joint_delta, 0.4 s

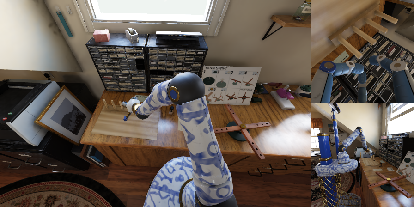R joints -34 42 18 113 13 -31 -21, 471 478 145, 54 62 -56, 38 41 83, 20, tips 0 -5 131, 21 12 146, -21 12 146. Torso joints 515. Base. Camera 13 171 784, 61 16 -78, 26 -97 0

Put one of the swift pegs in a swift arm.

R500555496466482482501501t500500500i500500500m500500500 B500500500
